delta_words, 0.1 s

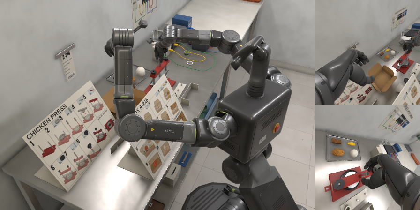R 13 821 1387, -1 100 0, -31 0 95, 30, tips 15 24 124, 24 69 125, 6 69 125, -10 40 61, -21 39 55. L -141 590 1027, 18 91 37, 65 17 -74, 50, tips 15 -14 124, 21 -79 126, 4 -79 125, -12 -80 122, -28 -81 109. Base. Camera 1031, 0 64 77, 100 0 0

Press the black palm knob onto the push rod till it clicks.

R up 2 open 1t500500500i500501500m500501500r500501503l500500502 L right 0 tipaway 0 close 1t500500500i500500500m500500500r500500500l500500500
